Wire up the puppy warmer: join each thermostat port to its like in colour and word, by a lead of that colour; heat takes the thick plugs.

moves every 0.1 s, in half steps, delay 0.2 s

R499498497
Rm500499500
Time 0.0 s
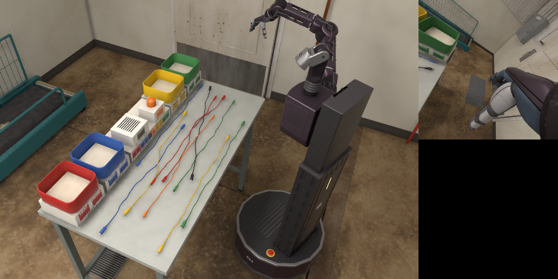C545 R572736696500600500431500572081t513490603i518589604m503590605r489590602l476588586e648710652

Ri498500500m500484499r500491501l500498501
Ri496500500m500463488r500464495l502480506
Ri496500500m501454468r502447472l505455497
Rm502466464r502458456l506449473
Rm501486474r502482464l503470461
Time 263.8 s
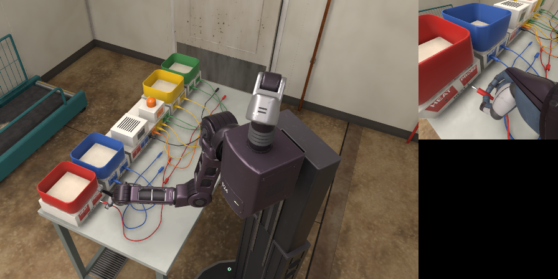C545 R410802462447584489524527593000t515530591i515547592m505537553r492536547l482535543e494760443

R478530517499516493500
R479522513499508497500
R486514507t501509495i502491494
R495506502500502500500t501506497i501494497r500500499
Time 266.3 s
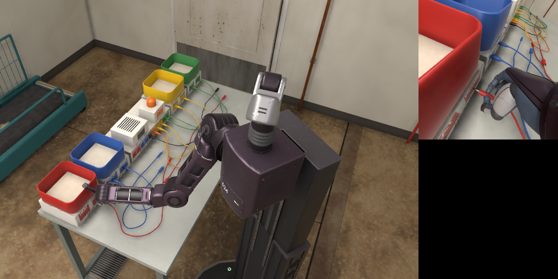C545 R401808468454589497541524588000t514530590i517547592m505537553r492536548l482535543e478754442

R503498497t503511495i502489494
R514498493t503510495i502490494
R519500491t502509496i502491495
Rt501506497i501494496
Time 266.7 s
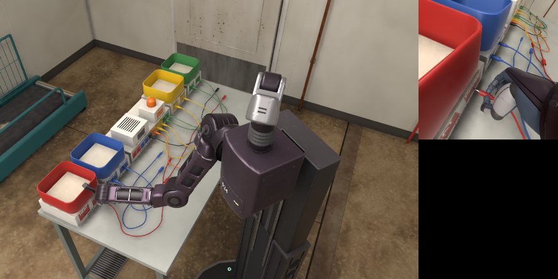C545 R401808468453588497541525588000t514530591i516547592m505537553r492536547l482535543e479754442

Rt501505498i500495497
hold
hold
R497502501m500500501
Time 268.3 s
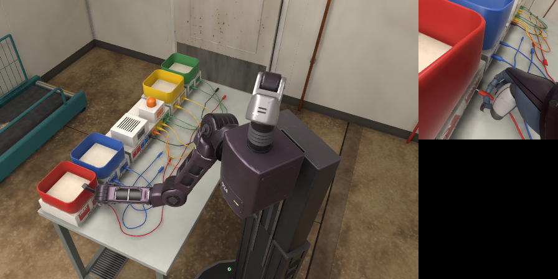C545 R400810469454589497541524588000t514529591i516547592m505537554r492536547l482535543e477753443

R498500499t502508496i501492495m500500499
Rt502509496i501491495
Rt502510495i501490494
Rt503511494
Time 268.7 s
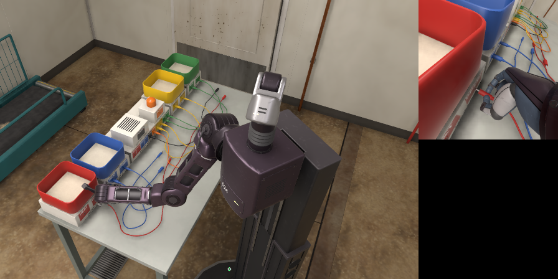C545 R400810469454589497541524588000t514529591i516547592m505537553r492536547l482535543e477753443

R498496499498498495500t503512494i502489493
R497492501492494484500i501488492
R495492502491494481500
R492494503i502489493
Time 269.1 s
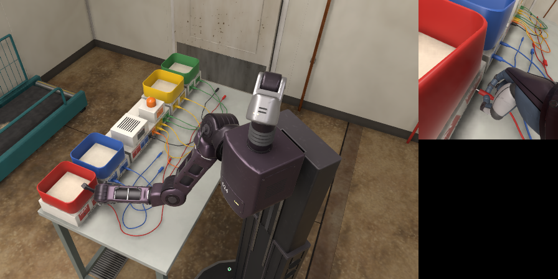C545 R400809469458591495541524588000t515530591i515547592m505537553r492536547l482535543e475752443

R490496502
R490496504
R488496502500500500500
hold
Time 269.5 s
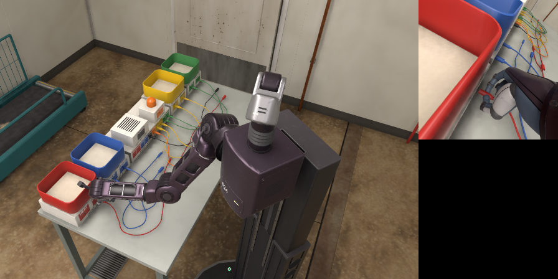C545 R399809470463593492541524588000t515530591i518548593m505537553r492536547l482535543e472751444

Ri500487492
hold
hold
hold
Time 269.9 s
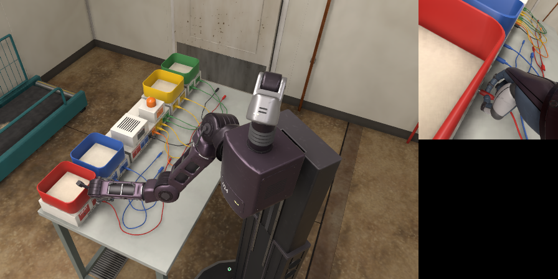C545 R398809470464593492541524588000t514530591i515547593m505537553r492536547l482535543e471750444

Rt503508496i502491495
Rt501503499i501497499
Rt500499500i500501500
Rt500497500i499503500
R501500498t500494500i499505499
Rt500494500i499506499m500499504r500500503l500498502
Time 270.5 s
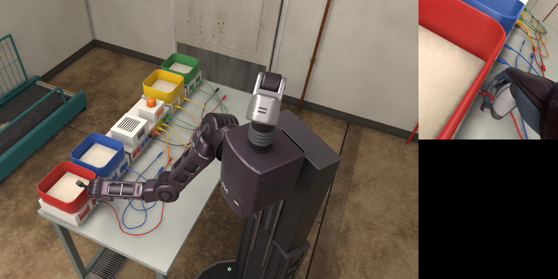C545 R398808470463593492541524588001t514530591i515549593m505537553r492536547l482535543e471750444

Rt500498500m500499506r500499503l500499502
Ri500501500m500500507r500498506l500499505
Rm500500505r500500503l500499504
Rm500500504r500500503l500500502
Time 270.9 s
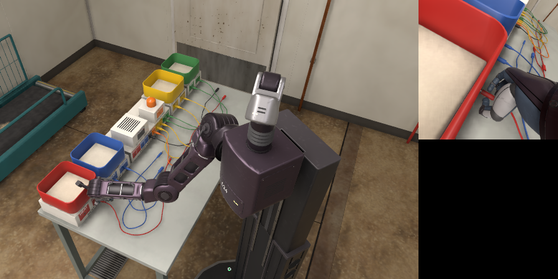C545 R398809470463593492541524588009t514525591i514555592m505536557r492535550l482534545e471750444

Rr500499502l500500501
R510502496502500505500r500499503l500500501
R518504492503502508500l501499502
R525506491504502510500
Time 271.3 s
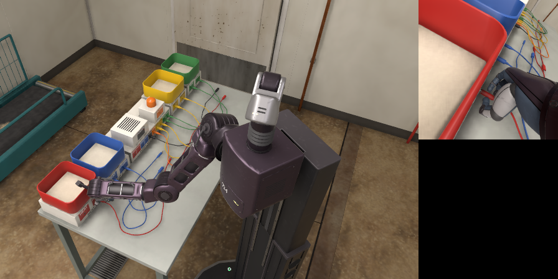C545 R398809470463593492541524588008t514525591i515554592m505536562r492534554l482533548e472751444

R523504492504502510500
R516502493
hold
hold
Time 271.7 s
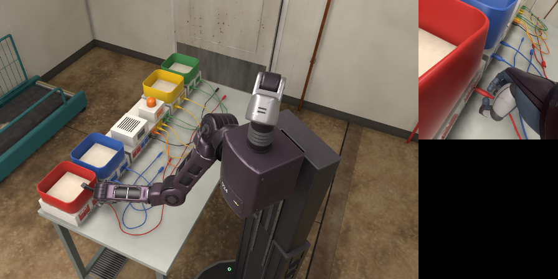C545 R402810469457590495541524588008t514525591i515554592m505536562r492534556l483533550e478754442

hold
R501500498502502501500t501504500i501494500
R502500496
Ri500494500
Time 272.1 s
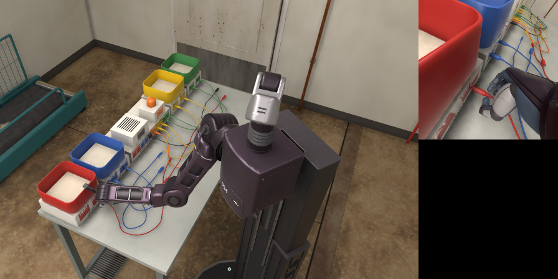C545 R402810469457590495541524588007t514525591i515554592m505536562r492534556l483533550e478754442

Rt500502500i501494500
Rt500502500i501494499
Rt500498500i501497499
R497498501t500503497i500495496m500500499r500500499l500500499
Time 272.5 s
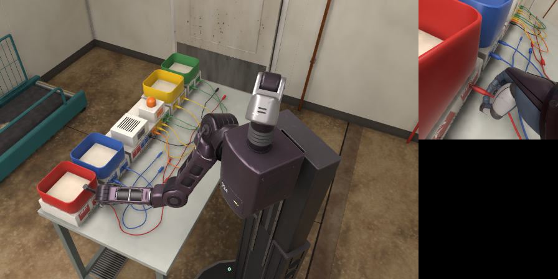C545 R402810468457590496541524588000t515529591i516546593m505536562r492534556l483533550e478754442

R493496501t501509494i502491493m500500497r500500497l500500498
R488496504t502513493i503489492
R481494505t502513494i503488492m500500497r500500497l501500498
R475492507m500500497l501500498
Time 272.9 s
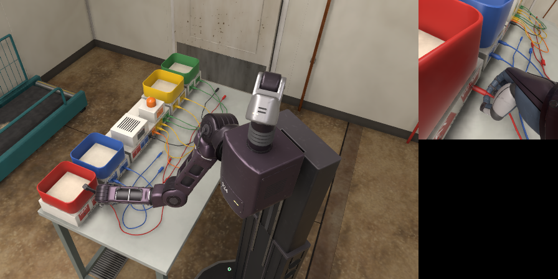C545 R402810469457590496541524588000t514530589i516544591m505536560r492534554l482533548e477753442

R469492511t502511495r500500498
R472492510i503487492m500500497r500500498l500500498
R477490508r500500498l500500498
R488494504
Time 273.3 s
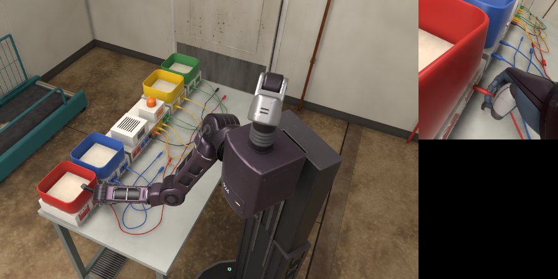C545 R400810469458591496542524588000t513532589i516545591m506536557r492534551l483533546e474752443

R500494500i503485490m500500498r499500498l500501499
R503494499
hold
Rm500501499r500501499l500501499
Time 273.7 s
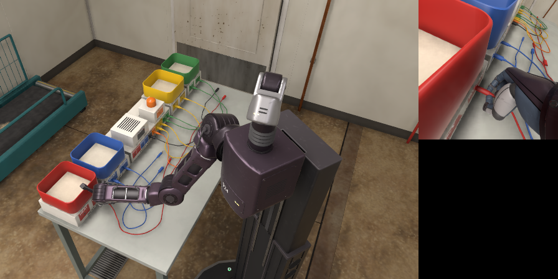C545 R400810469457590496542524588000t512532588i516546593m506537554r492533549l482533544e475753443

hold
hold
R500494500t502505498i501492496
R503494497t499500500i500499500m500499500r500499500
R507488494t500498500i500502500l500500501
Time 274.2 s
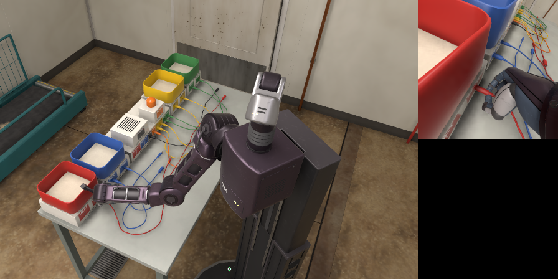C545 R400810469457590496542524588000t512532588i516546593m506537553r492534548l482534543e476753443

R512482496t500496500i500504499
R526470506498496504500t500490500i499511497m500500503r500500502l500499502
R541462521492492508500t501489502i499513497m500500505r500500503l501498502e556526500
R561462551486486514500t501493501i499508498m500500506r500499503l500499502
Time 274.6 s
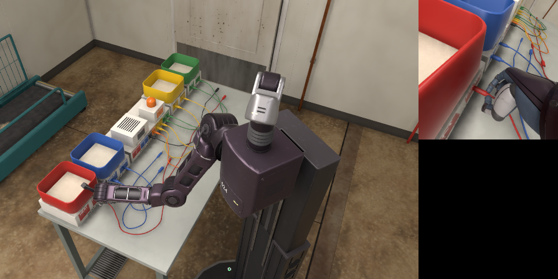C545 R402807469456590495540525588005t512527589i515552593m506536554r492533549l482534544e479754442

R576464577482482518500t502497501i500502500m500500505r500501504
R586466596477478523500m500500504r500501503l500500501
R591468600476474522500i500499500r500501503l500500501
R592474603476470521500l500500501e613500614
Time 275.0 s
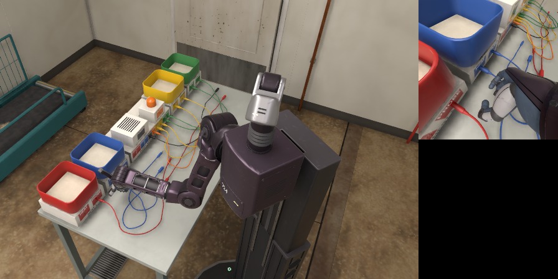C545 R415800482448583479527539588016t514520590i514560592m506536561r492534553l482533546e497761448

R591478598478464517500l500500501e625476653
R594484593482458512500r500500501l501500501e630444677
R595490585485452509500l501500501e617428652
R587494568493450506500l500500501e589430608
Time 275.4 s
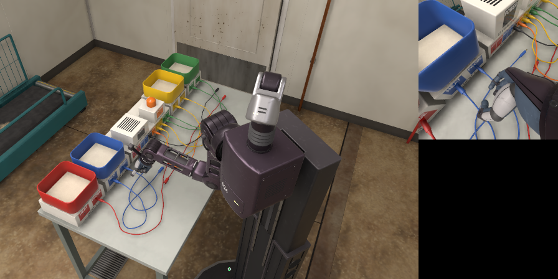C545 R433795501447572455501553585016t514520590i514560591m506536562r492534555l482533548e520757475

R573496549502448505500l500500502
R558500528513448505500
R547502511521448507500
R540506502525448508500
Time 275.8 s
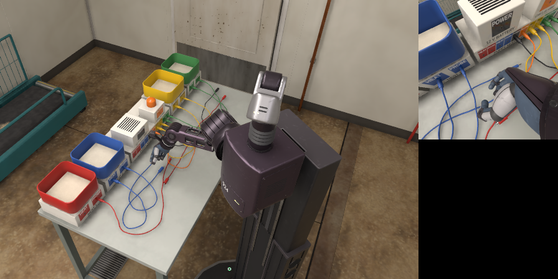C545 R448794511462570440470552580016t514520590i514560591m506536562r492534555l482533550e535745491

R536510496526448511500
R531518489527448513500
R525528480530450517500
R521536476531452519500
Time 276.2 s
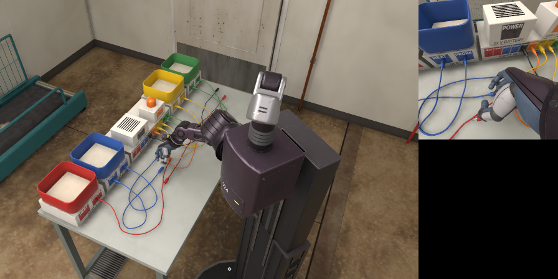C545 R457797511480580443436533570016t514520590i514560591m506536562r492534555l482533550e541740494

R519542471529454523500
R516542472527456524500
R513540473523460523500e506496500
R511530479517470518500e501496503
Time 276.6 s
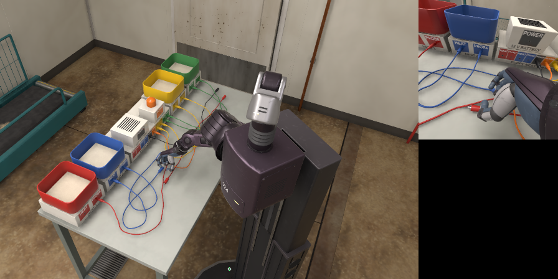C545 R460805507482586452416512553016t514520590i514560591m506536562r492534555l482533550e545739493

R508520486512482512500e501500498
R503508493506490507500
R500502496
hold
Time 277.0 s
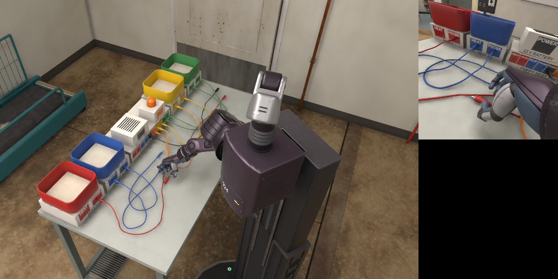C545 R462809504481588457408500540016t514520590i514560591m506536562r492534555l482533550e546739492

hold
hold
R497516497501498498500t500505500i500495500
R497530497
R497538497i500495500
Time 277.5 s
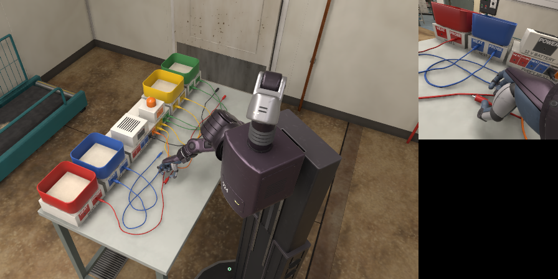C545 R462810505481588457408500540015t514520590i514558591m506536562r492534555l482533550e545739492

R499534497500498500500i501495500
R499522497i500495500
R499510497t500502500i500495500
R501504498t500503500i500496501
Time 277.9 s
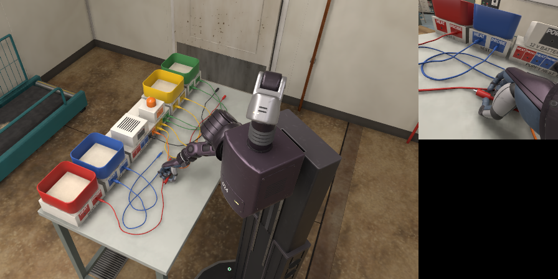C545 R462816505482588457408500539007t514525590i515552591m506536562r492534555l482533550e541743490

Rt501503500i500501500
Rt500499500i500499500
Rt501504498i501495498r500500499l500500499
R502504496t501508496i501491496m500500497r500500497l500500498
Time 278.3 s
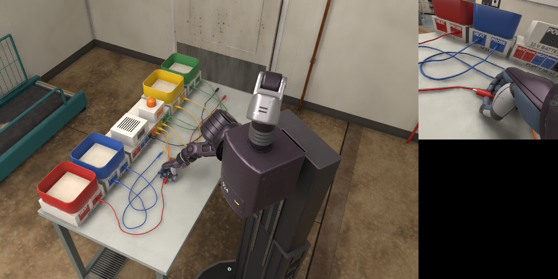C545 R461817505482588457408500538005t514526591i515551591m506536562r492534555l482533550e541743490

Rt501511495i502489495l501500498
Rm500500497l501500498
Rt501510495m500500497r500500498l501500498
Rt501511495i501490495r500500498l500500498
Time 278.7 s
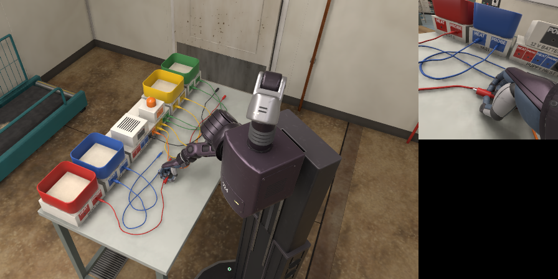C545 R462817505482588457408500539002t515528590i516548590m506536558r492534553l483533547e541743490

Ri501489495m500500497r500500498l500500498
Rr500500498l500500498
hold
Rm500501498r500500498l500501498
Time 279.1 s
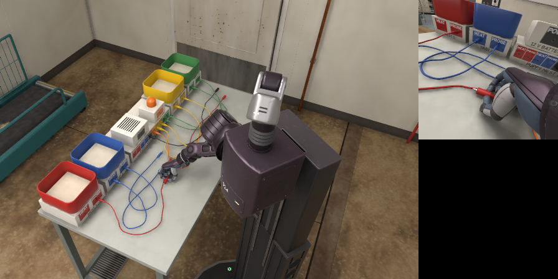C545 R462817505482588457408500539002t515528590i517548591m506536555r492534550l482533545e541743490

hold
hold
Rt501512494m500501499r499501499l500501499
R501498498t502515492i501485492
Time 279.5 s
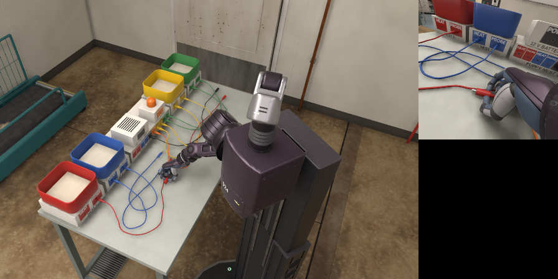C545 R462817505482588457408500539003t514528590i517548591m506537553r492534548l482534543e541743490

R501492498t502516491i501485491
R501480498i502484490r500501499
R498462495498500499500t503517491
R491450481496500498500
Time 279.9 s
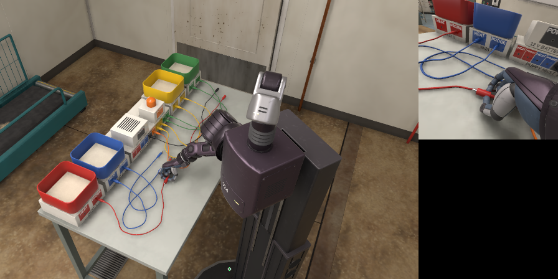C545 R462815505482588457408500539003t514528590i516548591m506538553r491535547l482535543e542742491

R479446457494498500500
R466446430490498498500
R455450406486498497500
R446454389484498498500
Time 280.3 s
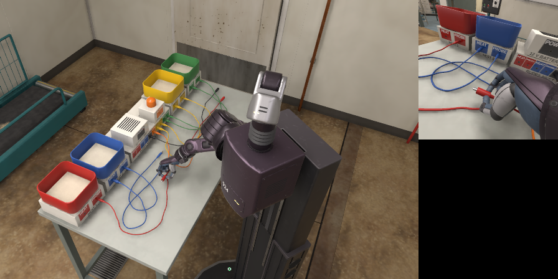C545 R459805498484587453407503538003t515528590i515548591m506538553r492535547l482535543e545738494

R444456384482498497500
R446456385483498495500e469534476
R445456382483498495500e462538471
R445460382484498498500e452536476
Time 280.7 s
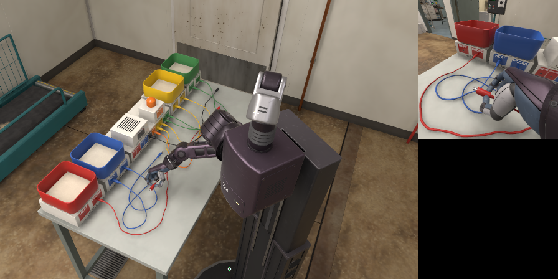C545 R448796476487582444407509536003t515528590i515548591m506538553r492535547l482535543e541744489

R444466379482498497500e445538471
R444472379483500495500e438542461
R443476377483500495500e430538460
R443482377483500495500e428536455
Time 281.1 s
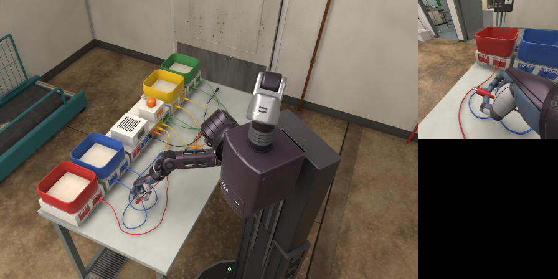C545 R438789452489575435407516534003t515528590i515548591m506538553r492535547l482535543e531752483

R441482376483498495500e423530451
R442484379483500495500e421526450
R443482377484500496500e420520447
R445484378484500496500e420516447
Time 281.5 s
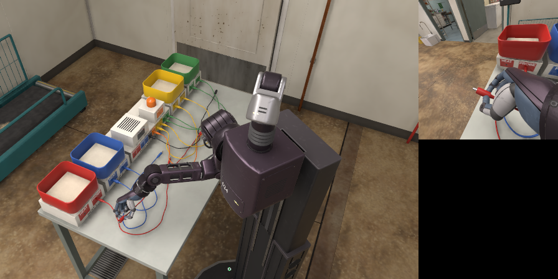C545 R426785428492567426408523531003t515528590i515548591m506538553r492535547l482535543e516758473

R445484378483500495500e417508450
R446484380481502494500e418502447
R446484389481502494500e423494451
R450488406477506493500e436492450
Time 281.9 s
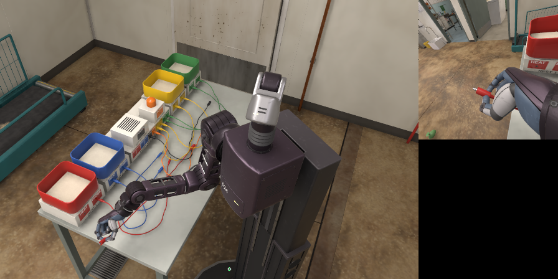C545 R415782404494558419409530528003t515528590i515548591m506538553r492535547l482535543e500760462

R458494433470508488500e450492469
R469498459461514484500e467494484
R473500487457520482500
R480502507459526483500e503500497
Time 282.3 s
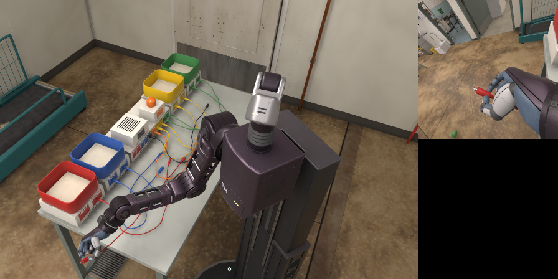C545 R406780389493542409413542526003t515528590i515548591m506538553r492535547l482535543e490758455

R485506522467532484500e513504505
R489506537479538487500e523506507
R491502553494544493500e535510499
R495500565509550495500e542510487
